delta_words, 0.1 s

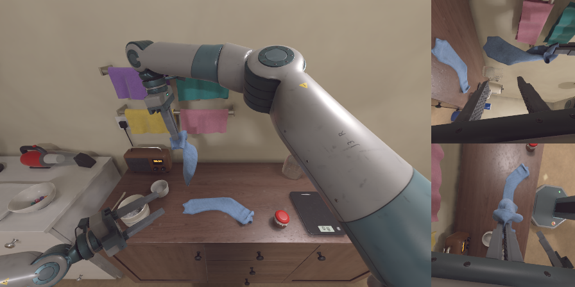R -149 286 457, 17 99 0, 0 0 -100, 5. L -200 457 285, 75 5 66, -13 -97 22, 64. Base. Head 0 35. Camera 802, 0 58 82, 100 0 0

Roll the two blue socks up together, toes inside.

R near 1 L right 0 B500500500 E499500
